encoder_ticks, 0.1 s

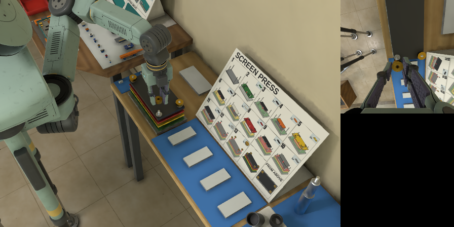R joints -63 112 66 129 58 93 -154, 545 -51 166, 0 0 -100, 99 -12 0, 25. Torso joints 530. Camera 154 -799 1099, 32 55 -77, 86 -51 -1
1327,3323,2801,3516,2708,3107,294,25,530

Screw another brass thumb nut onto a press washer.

1326,3320,2806,3521,2714,3101,291,14,530
